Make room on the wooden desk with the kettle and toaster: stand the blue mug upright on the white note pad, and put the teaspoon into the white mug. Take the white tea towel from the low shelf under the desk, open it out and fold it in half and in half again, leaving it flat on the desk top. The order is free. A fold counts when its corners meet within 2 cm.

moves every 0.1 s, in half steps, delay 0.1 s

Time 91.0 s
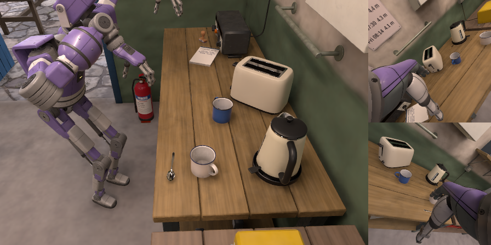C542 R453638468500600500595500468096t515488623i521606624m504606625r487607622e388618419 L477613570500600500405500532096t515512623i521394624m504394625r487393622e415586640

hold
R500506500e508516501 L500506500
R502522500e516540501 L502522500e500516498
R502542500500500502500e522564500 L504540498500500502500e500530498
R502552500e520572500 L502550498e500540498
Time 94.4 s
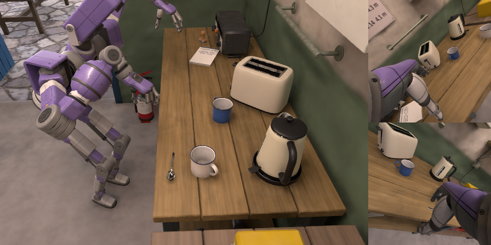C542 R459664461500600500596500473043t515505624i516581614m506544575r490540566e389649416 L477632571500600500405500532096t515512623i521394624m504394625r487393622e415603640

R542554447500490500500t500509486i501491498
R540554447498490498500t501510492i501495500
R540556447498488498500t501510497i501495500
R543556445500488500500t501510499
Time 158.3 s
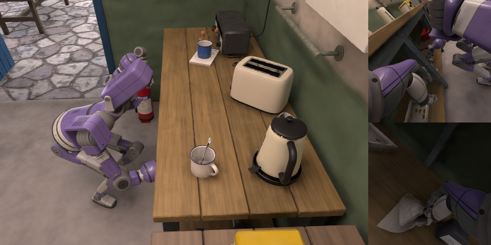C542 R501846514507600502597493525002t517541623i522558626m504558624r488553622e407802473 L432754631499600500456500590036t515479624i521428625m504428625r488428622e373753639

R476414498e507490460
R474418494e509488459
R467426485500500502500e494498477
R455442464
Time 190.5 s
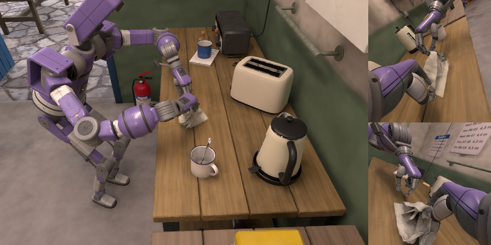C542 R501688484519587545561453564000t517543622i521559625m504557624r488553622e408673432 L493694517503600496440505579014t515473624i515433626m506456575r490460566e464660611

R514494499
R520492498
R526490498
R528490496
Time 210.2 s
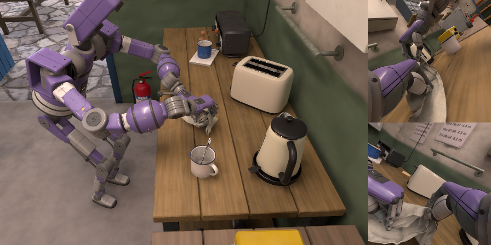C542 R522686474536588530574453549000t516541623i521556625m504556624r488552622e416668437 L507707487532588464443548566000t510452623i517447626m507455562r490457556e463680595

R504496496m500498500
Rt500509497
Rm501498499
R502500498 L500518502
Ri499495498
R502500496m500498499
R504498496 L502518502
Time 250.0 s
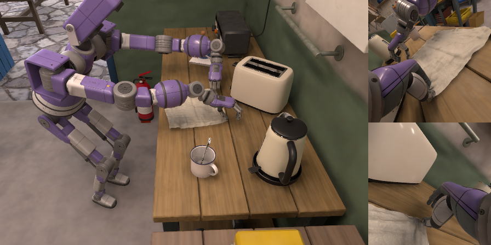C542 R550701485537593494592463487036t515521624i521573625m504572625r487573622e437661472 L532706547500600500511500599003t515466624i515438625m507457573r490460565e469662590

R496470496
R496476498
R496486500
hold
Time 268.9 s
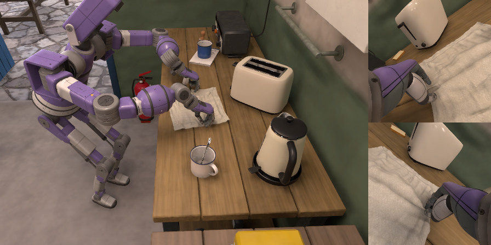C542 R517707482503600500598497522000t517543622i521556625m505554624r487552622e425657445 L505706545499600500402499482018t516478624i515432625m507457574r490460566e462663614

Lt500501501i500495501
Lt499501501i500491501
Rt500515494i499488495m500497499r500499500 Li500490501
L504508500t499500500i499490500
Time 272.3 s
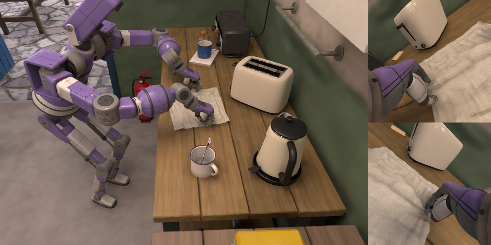C542 R517707482503600500598497522000t517542622i521555625m504554624r487551622e425657445 L506706545498600500402498483023t515480625i515427625m507456575r490460566e462663613

hold
hold
L502506500
L504510500
L504514500
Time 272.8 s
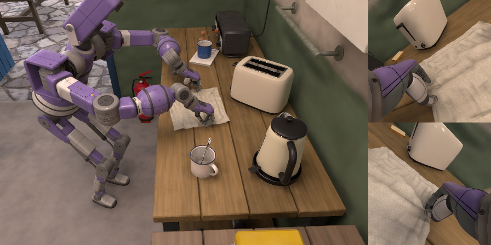C542 R517707482503600500598497522000t517542622i521556625m504554624r487551622e425657445 L506706545498600500402498483023t515480625i515428625m507456575r490460566e462663613

L502514500
Li500498501
L500512500t500499500
Lt500498500i500499501
Lt501490498i501506499m500500499r500500499
L502510500t502483496i502514497m500500497r500500497
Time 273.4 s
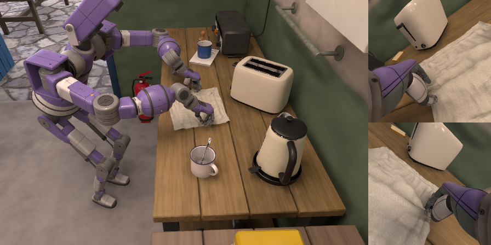C542 R517707482503600500598497522000t517542622i521556625m504554624r487551622e425657445 L507706545499600500402499483021t515478624i515429625m507456575r490460566e462663613

Lt502477494i503521494
L500510500i502518495m500500497r500500497
L500508500500500504500t500489497i501511497m500500497r500500497
L502506500t501493498i501507498m500500497
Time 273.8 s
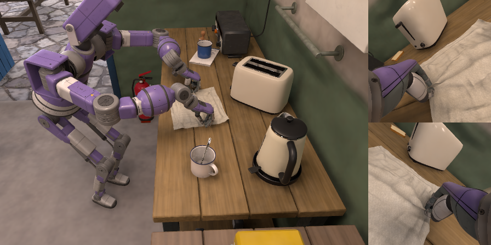C542 R517707482503600500598497522000t517542622i521556625m504554624r487551622e425657445 L506707545498600500402498483000t516460620i517445621m507456571r490460562e462664613

L502508500500500504500t501492498i501508498m500500497r500500497
Lt501490497i502509497m500500497r500499497
L502510500500500504500m500500497
L502510500500500506500t501488496i502511496m500500497r500499497
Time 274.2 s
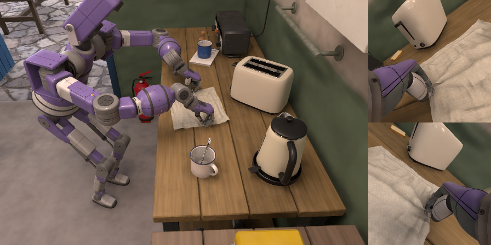C542 R517707482503600500598497522000t517542622i521556625m504554624r487551622e425657445 L507707545496600500402496483000t516460621i518445622m507456567r490459559e462664613

L502512500500500506500m500500497
L502510500500500506500m500500497r500499498
L502510500500500506500m500499498
L502510500502500506500i501512496r500499499
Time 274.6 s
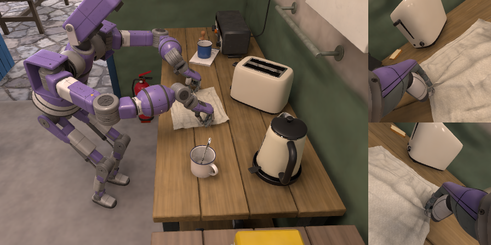C542 R517707482503600500598497522000t517542622i521556625m504554624r487551622e425657445 L507707545493600499402493483000t516460621i518445622m507456563r490458556e462663613

Lt501487496r500499499
hold
L500512502500500502500t501486495i502513495
L500512502t501485495
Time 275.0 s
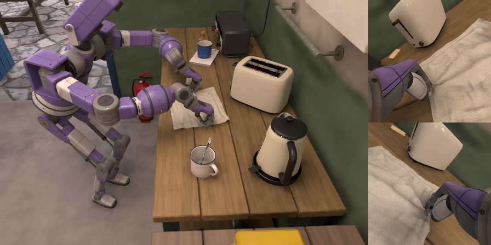C542 R517707482503600500598497522000t517542622i521556625m504554624r487551622e425657445 L507707545492600499402492483000t516461622i517446623m507455563r490457555e462663613

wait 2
R500512500 L500508502i503514494
R500508500 L500504502t502485494
R500502500 L502498502
R500496500 L500492500i501515494
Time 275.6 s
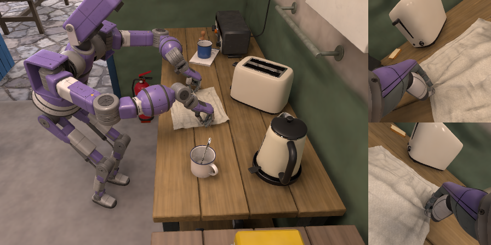C542 R517707482502600500598498522000t517542622i521556625m504554624r487551622e425657445 L507707545492600499402492483000t517460623i518445624m507455563r490457555e462663613

R500486500 L500482498500500498500
R500474502500500502500m500497499 L498474498500502496500
R500468502500502502500 L500468500501502492500t502484494
R502468500500502504500i499487495 L500468500503500492500i503515494
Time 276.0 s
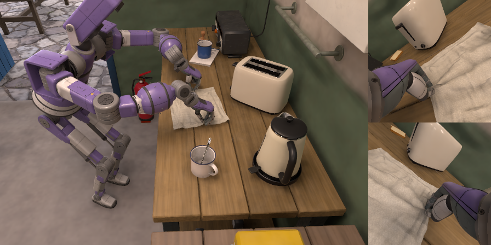C542 R517703482501600500598499522000t517542622i522556625m504553624r487551622e425656445 L507703545493600499402493484000t516460623i516446624m507455563r490457555e463662613

R502472500 L500470500503500492500t502483494
R502476500500502502500 L498476498500500494500i503516493
R500486500t500515494 L500486500500500496500t501483493
Rr500499500 Lt501483493i502517493
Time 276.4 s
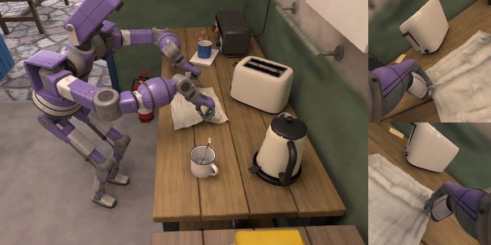C542 R518697482499600500598501520000t517543623i522556625m504553624r487551622e426653446 L507697545499600500401499483000t516460623i517445624m507455563r490457555e463660613

Ri498486495m500497499 L500500500
Rt500515493
Rt500516493 Lt501482493i499517492
hold
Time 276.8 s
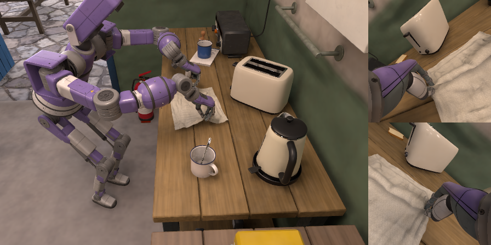C542 R517697482499600500598501520000t517542623i522556626m504552624r487550622e426652446 L507697545499600500401499484000t515459623i521446625m507455563r490457555e463660613

hold
hold
R498494500 L500494500i500517492
R498486498 L498486500
R496472498500502500500 L498474500
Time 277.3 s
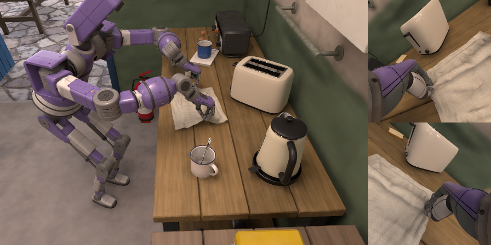C542 R517697482499600500598501520000t517542623i522556626m504552624r487550622e426652446 L507696545499600500401499484000t514459623i519446625m507455563r490457555e463660613

R494460498500504500500 L496462500500502498500i501518492
R490448497500504498500 L494452502e502476502
R488444497500504498500 L492444501e504470498
R486440497500504500500e491464491 L490442499500502500500e504470496
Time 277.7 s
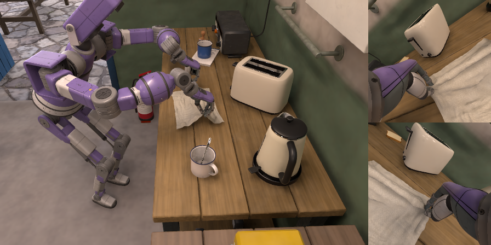C542 R516690482499600500598501518000t517542623i522556626m504552624r487550622e425649445 L506689545500600500401500484000t514459623i521447625m507455563r490457555e463657613

R482442497500506502500 L488444497t503483493
R474442494 L480446498500504502500e502470496
R464446493500504502500 L472446496e500456502
R454446492500506502500 L466446495500504504500e495440508
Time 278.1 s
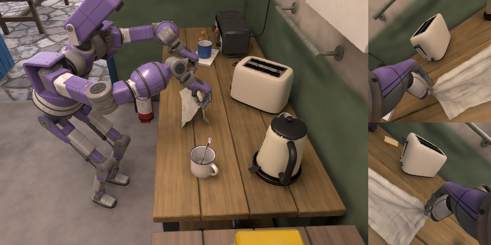C542 R511676481499600500599501514000t517542623i522556626m504552624r487550622e422641441 L502676545499600500401499487000t513458623i522448624m507455563r490457555e464648612

R450448494500506504500 L460448495500504504500e493436507
R446456492500504506500 L456456494500506504500
R445464490500504506500 L454462492500506504500e490446501
R437476487500504506500 L449474488500504506500e486436503
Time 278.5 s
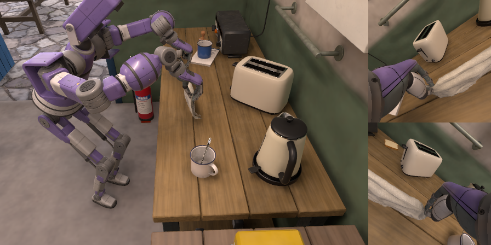C542 R502667479497600500599503511000t517542623i522556626m504552624r487550622e418636437 L495667544498600500401498489000t513458623i522448624m507455563r490457555e463639613

R431482484500504506500 L441482485499504508500e484436501
R427492484499504508500 L435492485499504508500e488454497
R427498484499504508500 L435498485499504508500e497476492
R427500482499504510500 L435502485499504508500e501486486
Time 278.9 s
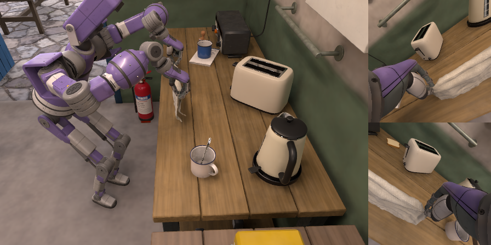C542 R488663476493600499599507508000t517542623i522556626m504552624r487550622e410634430 L483663541493600500401493493000t513458623i522448624m507455563r490457555e460628613

R427500482499504510500 L435500483499504508500e503488482
R423500482499504510500 L433500483499504508500e504486480
R425500482499504508500 L435500483499504510500e498474478
R433500485501502508500 L439500483499504508500e493464483
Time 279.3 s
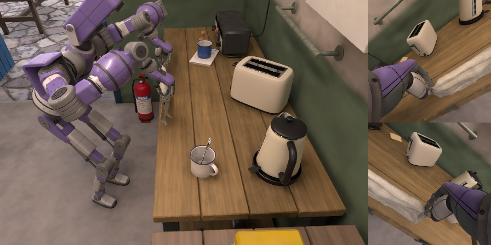C542 R470663472487599499599513504000t517542623i522556626m504552624r487550622e398634422 L467663537487599499401487496000t513458623i522448624m507455563r490457555e461623609

R443502487502502506500 L449500488500502506500e493470483
R459500491500502506500 L463500491500502506500
R472500494 L476500494
R490500497 L490500497
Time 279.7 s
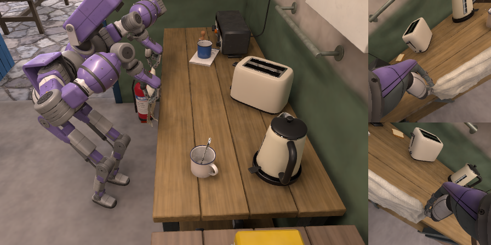C542 R459663470483599499599517503000t517542623i522556626m504552624r487550622e392634419 L457663535483599499401483497000t513457623i522448624m507455563r490457555e460619607

hold
R500500500 L500500500
hold
hold
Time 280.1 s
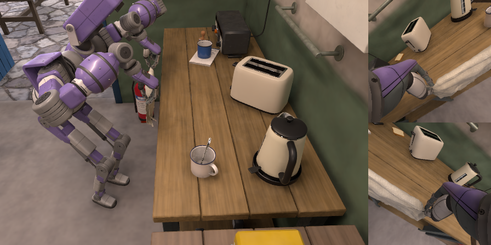C542 R458663470483598499598517503000t517542623i522556626m504552624r487550622e391634419 L457663534483599499402483497000t513457623i522448624m507455563r490457555e460619606

hold
hold
L500498500
hold
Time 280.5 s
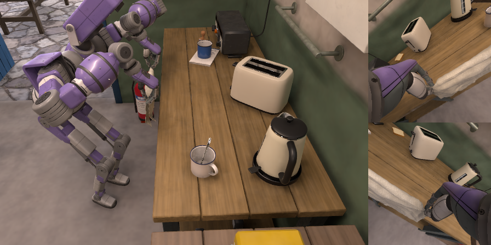C542 R458663470483598499598517503000t517542623i522556626m504552624r487550622e391634419 L457663534483599499402483497000t513457623i522448624m507455563r490457555e460619606

hold
hold
hold
hold
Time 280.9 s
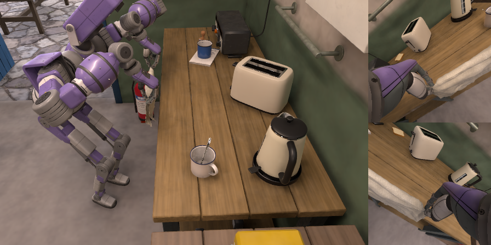C542 R458663470483598499598517503000t517542623i522556626m504552624r487550622e391634419 L457663534483599499402483497000t513457623i522448624m507455563r490457555e460619606

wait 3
R496504500 L496504500
R490506499 L490508499500500502500
R482512499500500502500 L482514499
R476518498500500504500 L476518500500500504500
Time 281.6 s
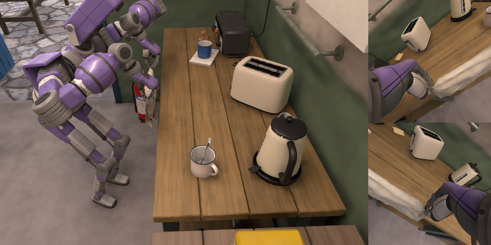C542 R457664470483598499598517503000t517542623i522556626m504552624r487550622e390635418 L455664534482598499402482497000t513457623i522448624m507455563r490457555e460619606

R474528498500500506500 L474528500502500506500
R476536500502500506500 L476536498502500506500
R484546499 L482546499500500506500
R490552499500500504500e489516493 L490552499
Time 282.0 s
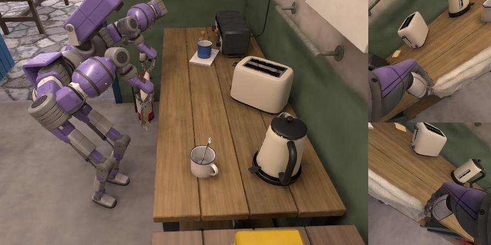C542 R452670470479598500598521503000t517542623i522556626m504552624r487550622e387638416 L450670534479598500402479497000t513457623i522448624m507455563r490457555e462622604

R496558500500500506500e494514496 L498556500500500504500
R500558500500500506500 L500560500500500506500
R502562500500500506500 L500562500500500506500
R502560500500500504500 L502560500500500504500e508528499
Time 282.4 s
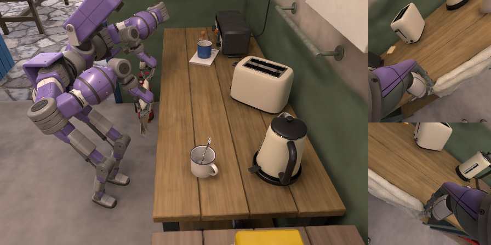C542 R451682469475597500597525503000t517542623i522556626m504552624r487550622e387642416 L449682534475597499403475497000t513457623i522448624m507455563r490457555e464629604

R504556500500500504500 L506556500500500504500
R510552501500500504500 L510550501500500506500
R522544502500500506500 L520544502500500506500
R530532500500500506500 L530532502500500506500
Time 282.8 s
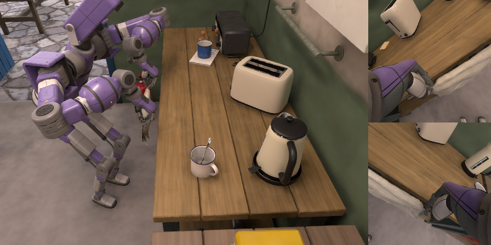C542 R452694470472596499596528503000t517542623i522556626m504552624r487550622e389646417 L450693534471596500404471497000t513457623i522448624m507455563r490457555e466635605

R538524501500500506500 L538524503500500506500
R542520501500500506500 L542520501500500506500
R546516502499500508500 L548516502500500506500
R548514502500500506500 L550514502500500506500
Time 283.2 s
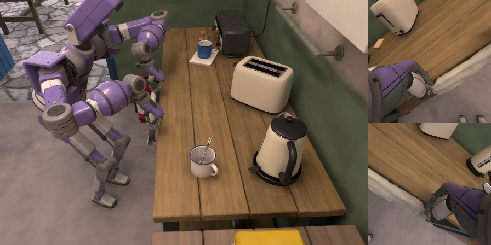C542 R460698470467594499594533503000t517542623i522556626m504552624r487550622e397648420 L458699534467594500406467497000t513457623i522448624m507455563r490457555e465639608

R550510502500500504500 L550510502500500506500
R552506502500500504500 L550506502500500504500
R552504502500500504500 L552504500500500504500
R552504502500500504500e542494529 L554504502e498502502
